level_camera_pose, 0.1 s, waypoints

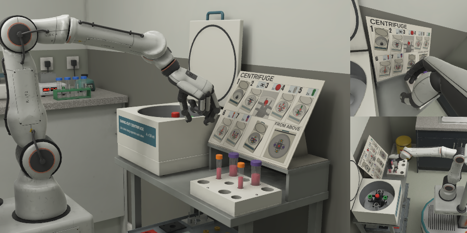R 79 300 1542, 5 95 30, 97 2 -23, 42, tips 22 33 177, 34 96 178, 9 97 178, -14 57 94, -30 56 85. Base. Camera 531, 0 19 98, 100 0 0
R520575636505595530597502477042t500500500i500500500m500500500r500500500l500500500 B500500500

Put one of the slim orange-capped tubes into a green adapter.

R532580616509596525594501465032t500507500i500497500m500497500r499500499
